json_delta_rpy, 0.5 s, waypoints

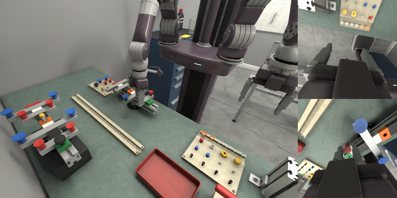R 473 -45 108, 2 2 -100, -50 -87 -3, 31. L 320 371 219, 0 1 -100, 0 -100 -1, 94. Base. Camera 837 317 501, -61 -51 -61, -66 75 3

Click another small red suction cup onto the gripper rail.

{"right": {"position": {"x": -4.9, "y": -20.8, "z": 23.6}, "rotation": {"roll": 0.0, "pitch": 0.1, "yaw": 1.5}}, "left": {"position": {"x": 0.2, "y": 0.2, "z": -0.3}}}
